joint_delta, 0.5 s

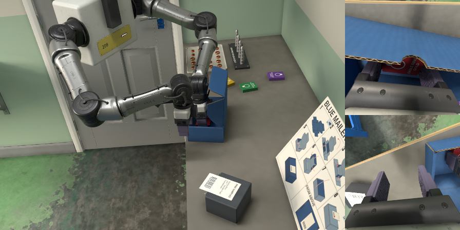R joints 65 31 -63 84 67 -100 20, 595 -194 958, 0 0 -100, -43 90 0, 59. L joints 79 8 -107 76 77 -71 99, 552 -10 852, 9 5 -99, -44 90 0, 72. Torso joints 360. Base. Camera 1242 -997 1776, -53 61 -59, 80 59 -11

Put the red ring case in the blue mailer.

L491497492489496516497515 B500500500
